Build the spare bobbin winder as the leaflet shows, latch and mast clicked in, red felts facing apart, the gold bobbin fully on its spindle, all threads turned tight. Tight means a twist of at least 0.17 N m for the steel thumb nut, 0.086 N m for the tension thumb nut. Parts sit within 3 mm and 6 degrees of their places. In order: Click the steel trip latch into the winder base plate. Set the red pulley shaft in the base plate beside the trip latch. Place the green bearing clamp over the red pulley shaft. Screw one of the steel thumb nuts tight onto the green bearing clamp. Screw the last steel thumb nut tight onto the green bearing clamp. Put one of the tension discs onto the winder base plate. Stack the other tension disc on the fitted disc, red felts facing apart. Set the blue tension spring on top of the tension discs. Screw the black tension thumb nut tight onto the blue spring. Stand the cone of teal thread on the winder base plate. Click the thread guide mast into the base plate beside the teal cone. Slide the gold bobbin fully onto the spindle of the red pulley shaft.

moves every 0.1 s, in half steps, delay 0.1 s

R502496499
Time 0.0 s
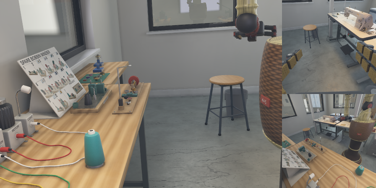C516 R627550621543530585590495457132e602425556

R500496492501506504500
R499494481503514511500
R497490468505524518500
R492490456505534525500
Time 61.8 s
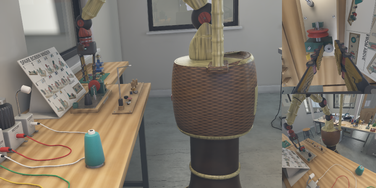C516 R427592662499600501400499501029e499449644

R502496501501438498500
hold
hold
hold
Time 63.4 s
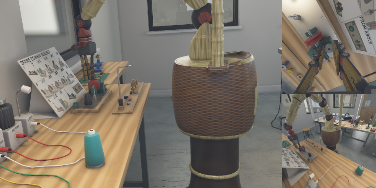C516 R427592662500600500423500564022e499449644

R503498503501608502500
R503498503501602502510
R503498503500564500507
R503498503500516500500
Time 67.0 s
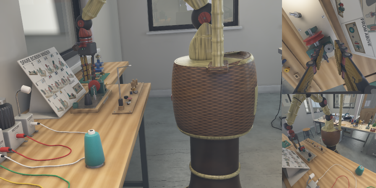C516 R427593662499600501409499541029e500450644

R504496501500392500500
R501496502500400500485
R501496502500438500500
hold
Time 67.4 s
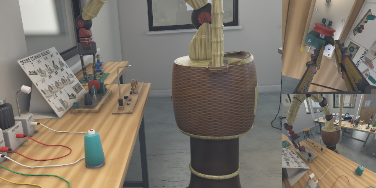C516 R427592662499600501407500463029e500450644

hold
hold
hold
hold
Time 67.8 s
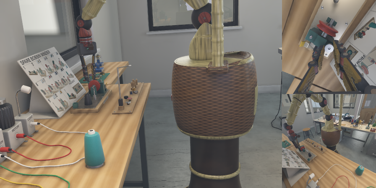C516 R427592663500600501411500454023e500450644

hold
R502498501500546500500
R502498501500592500500
R502498501499606502500
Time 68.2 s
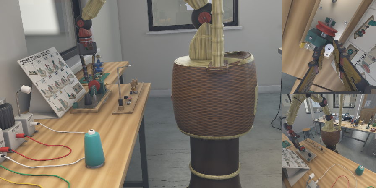C516 R427592663500600501405500467022e500450644

R502498501499608502500
R502498501499608502500
R502498501499608502500
R502498501499608502500
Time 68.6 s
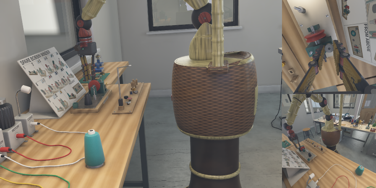C516 R427593662500600501412500547022e500450644

R502498501499608502500
R501498502501608502500
R501498502501602502510
R501498502500564500507
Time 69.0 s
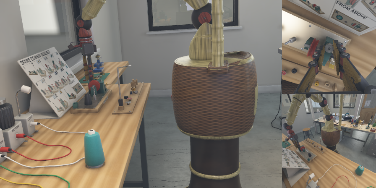C516 R427593662500600500474500597022e500450644

R501498502500516500500
R501498502502458501500
R501498502501412502500
R504498501500392500500
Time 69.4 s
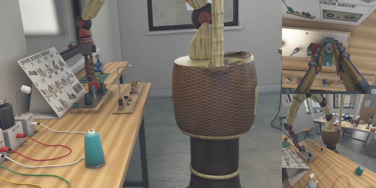C516 R426593662500600501489499599024e500450644

R506496502500390500500
R504494501500390500500
R504496501500390500500
R502496501500390500500
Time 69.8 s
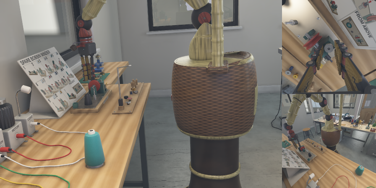C516 R427593663499600501419499559029e500450644

R502496501500390500500
R502496501500390500500
R502498501501400498484
R502496501500438500500
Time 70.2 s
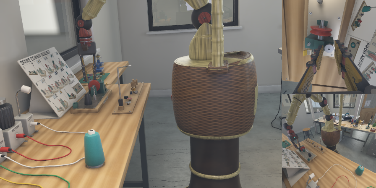C516 R427593662499600500402499479029e500450644

R502496501500488500500
R503496503500544500500
R503498503500588500500
R502498501499606502500
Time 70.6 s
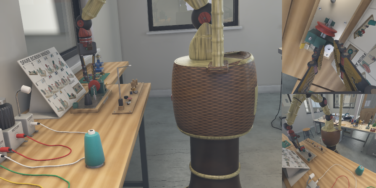C516 R427593662500600501405500467023e500450644

R502498501499608502500
R502498501499608502500
R502498501500608500500
R502498501500610500500
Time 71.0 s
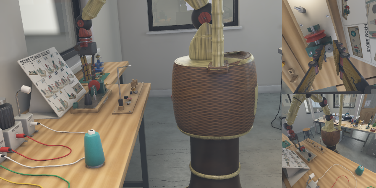C516 R427593662500600500411500546022e500450644

R501498502499610502500
R501498502499608502500
R501498502500600500510
R501498502500564500507
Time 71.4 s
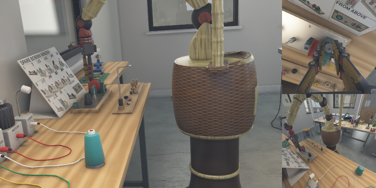C516 R427593662500600500474500597022e500450644

R501498502502516501500
R503496503502458501500
R504496499500412500500
R504496499500394500500
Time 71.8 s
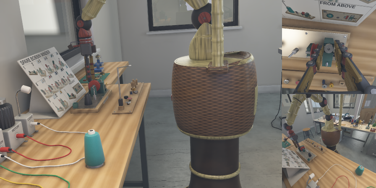C516 R427593663500600501488499599029e500450644

R502496501500390500500
R501496502500390500500
R501498502500390500500
R504498501500390500500
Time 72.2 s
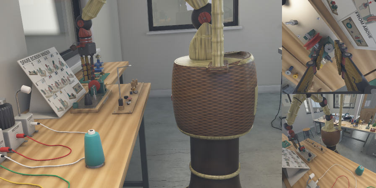C516 R427593662499600501419499559029e500450644

R504496501501392498500
R502496501501392498500
R502496501500398500485
R502496501500438500500
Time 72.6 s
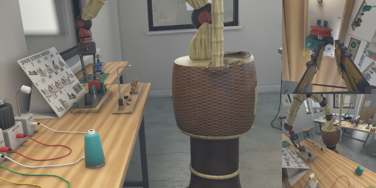C516 R427593662500600501402500480029e500450644

R503496503500480500500
hold
hold
hold
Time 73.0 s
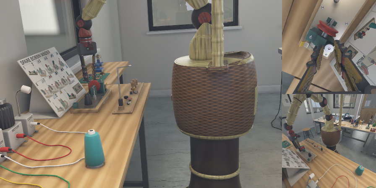C516 R427593663500600501411500454027e500450644

hold
hold
hold
R502498501500546500500
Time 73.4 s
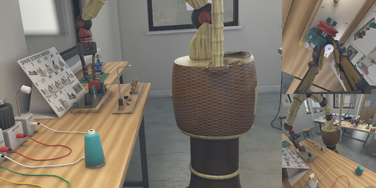C516 R427593663500600501411500454022e500450644

R502498501499592502500
R502498501499608502500
R502498501499608502500
R502498501499608502500
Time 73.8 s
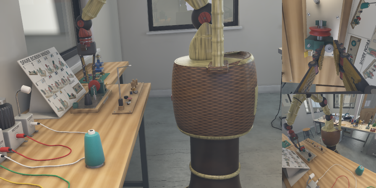C516 R427593662500600501400500507022e500450644

R502498501499608502500
R502498501499610502500
R502498501499610502500
R501498502499608502500
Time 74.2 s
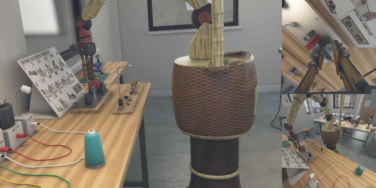C516 R427593662500600501438500578022e500451644

R501498502501600502510
R501498502502564501507
R501498502500516500500
R501496502500458500500
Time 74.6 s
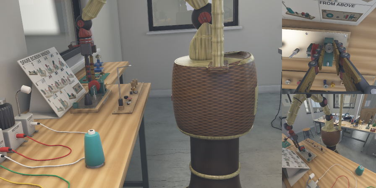C516 R427593662500600501501499600023e500451644

R504496501500412500500
R504496499500394500500
R504496499500392500500
R502496501500390500500
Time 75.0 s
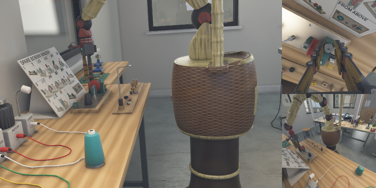C516 R427593662500600501451499587030e500451644

R501498502500390500500
R501498502500390500500
R504496501500390500500
R504496501500392500500
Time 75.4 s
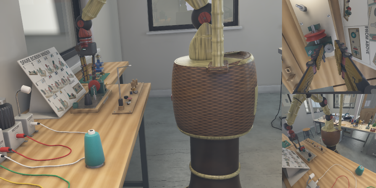C516 R427593662500600501402500521030e500451644

R502496501500400500484
R502496501500438500500
R502498501500486500500
R504498501500544500500
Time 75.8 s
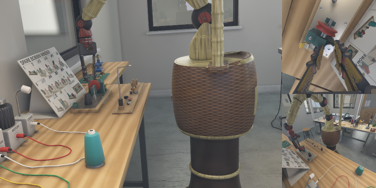C516 R427593662499600501411500455030e500451644

R504496501500588500500
R501496502500606500500
R501496502499608502500
R501496502499608502500
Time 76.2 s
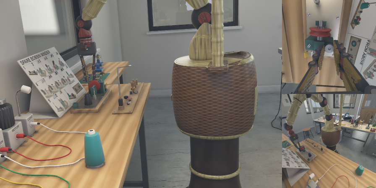C516 R427593662500600501400500508023e500451644

R501496502499608502500
R501496502500608500500
R501496502500608500500
R501496502499608502500
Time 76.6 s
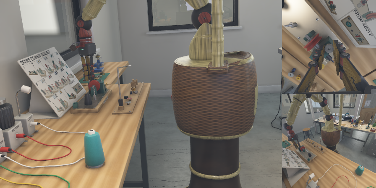C516 R427593662500600500438500578022e500451644

R501496502499602502510
R503496503500564500507
R503496503500516500500
R503496503502458501500
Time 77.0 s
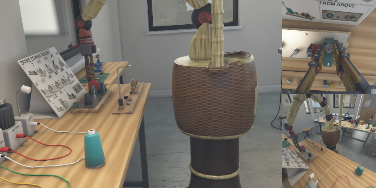C516 R427593662500600500501500600023e500451644

R504496501502412501500
R502498499500394500500
R502498501501390498500
R502498501501390498500
